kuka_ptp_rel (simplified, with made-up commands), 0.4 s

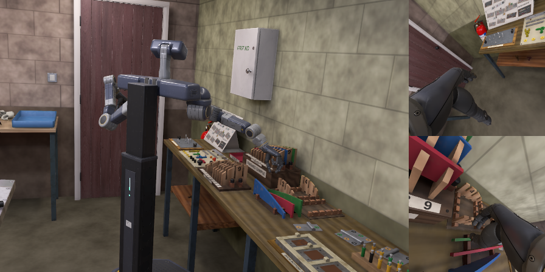R joints -21 79 105 106 -59 -38 -45, 382 -507 125, -17 -19 -97, 55 -83 7, 17, tips 15 31 125, 23 63 125, 7 63 126, -10 40 66, -21 39 59. L joints 107 59 -29 91 66 -109 -28, 221 611 288, -1 0 -100, -97 -26 1, 96, tips 15 12 123, 21 -106 124, 4 -106 125, -13 -107 122, -28 -104 102. Torso joints 670. Base. Camera -1326 -1453 710, 74 63 -22, 66 -75 7

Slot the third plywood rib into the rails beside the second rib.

R: PTP_REL {A1 13.51, A2 -8.30, A3 -6.12, A4 -5.51, A5 19.89, A6 -15.54, A7 -25.19}
R: GRIP(17.8)
L: PTP_REL {A1 -0.03, A2 0.12, A3 0.04, A4 -0.05, A5 0.05, A6 -0.06, A7 0.06}
